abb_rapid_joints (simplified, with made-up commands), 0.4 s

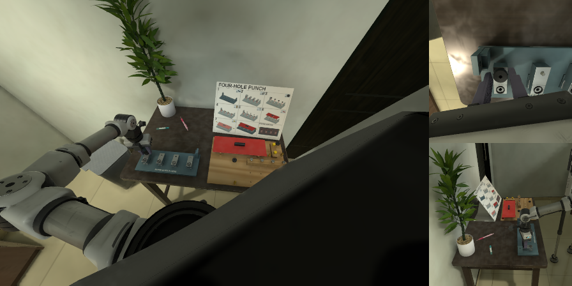R joints -52 92 110 89 87 70 164, 782 89 58, 0 0 -100, -35 -94 0, 31. Torso joints 668. Camera 235 -35 702, 53 -28 -80, -47 -88 0
MoveAbsJ [-51.9,92.4,109.9,89.4,87.2,70.0,164.0], v10, fine, tool0;
g_MoveTo 30.9;
Set_torso [668.4];

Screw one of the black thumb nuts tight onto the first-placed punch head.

MoveAbsJ [-52.1,94.2,109.4,90.0,85.6,70.6,136.6], v50, fine, tool0;
